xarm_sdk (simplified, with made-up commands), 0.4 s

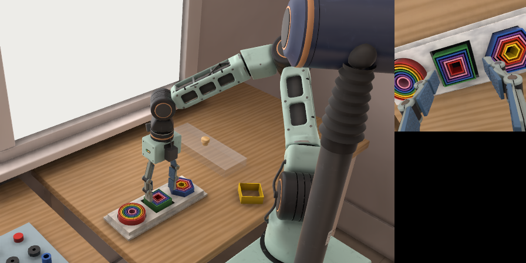R 470 21 68, 0 -1 -100, -3 -100 1, 75. Base. Camera -376 784 970, 58 -62 -52, -70 -71 7
arm.set_servo_cartesian([469.6, 20.5, 68.0, 179.7, 0.2, -1.5])
arm.set_gripper_position(462)
base.move(0.0, 0.0, 0.0)

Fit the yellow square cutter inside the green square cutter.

arm.set_servo_cartesian([425.4, -54.3, 72.2, 180.3, 0.2, -13.3])
arm.set_gripper_position(506)
